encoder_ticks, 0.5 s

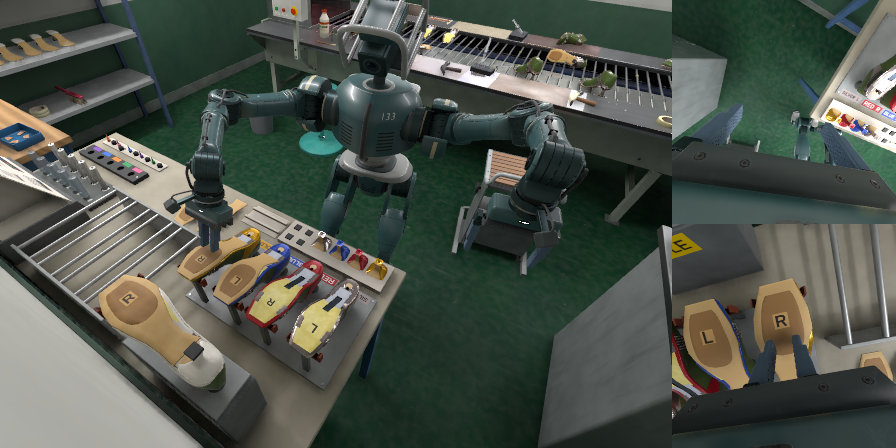R joints 107 32 -104 65 93 -78 44, 640 -249 984, 30 -5 -95, -19 -98 -1, 24. L joints 133 38 -128 52 121 -103 6, 535 393 1126, 0 0 -100, 0 -100 0, 110. Torso joints 317. Base. Camera 1028 218 1620, -65 -22 -72, -35 94 3
3267,2417,862,2793,3108,1158,2545,24,3557,2482,593,2639,3420,871,2121,110,317,0,0,2048

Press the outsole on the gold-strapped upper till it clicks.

3226,2418,857,2796,3085,1193,2555,24,3550,2475,594,2627,3421,870,2117,110,317,0,0,2048
